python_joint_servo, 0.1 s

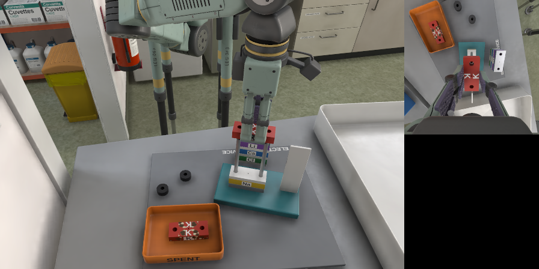R joints 26 119 -79 74 -64 107 -22, 743 152 202, 0 0 -100, -97 23 0, 31. Torso joints 587. Base. Camera 1163 66 559, -74 -2 -67, -1 100 -2
arm.servo_j([0.454, 2.080, -1.380, 1.287, -1.116, 1.873, -0.391])
arm.gripper.move(0.031)
torso.move(0.587)
base.move(0.000, 0.000, 0.000)

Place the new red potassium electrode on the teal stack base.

arm.servo_j([0.458, 2.076, -1.381, 1.296, -1.117, 1.867, -0.388])
arm.gripper.move(0.020)
